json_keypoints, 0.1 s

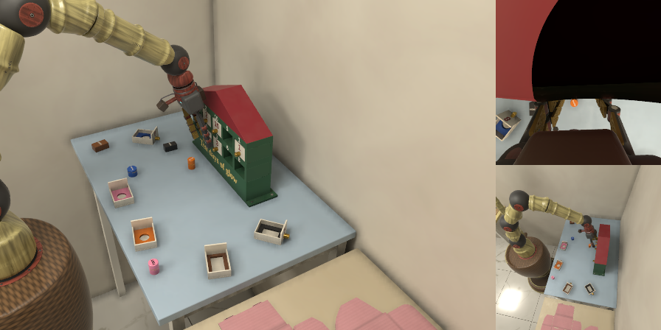R 662 -64 118, 25 -8 -97, -31 -95 0, 63. Base. Camera -149 -967 881, 61 54 -59, 67 -74 1
{"arm": {"points": [632.4, -54.1, 233.4, 674.8, -24.2, 117.4, 649.3, -103.6, 117.6]}, "base": [0.0, 0.0, 0.000]}

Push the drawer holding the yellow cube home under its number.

{"arm": {"points": [634.1, -31.2, 234.6, 667.5, -12.7, 117.4, 649.7, -66.3, 117.5]}, "base": [0.2, 0.0, 0.000]}
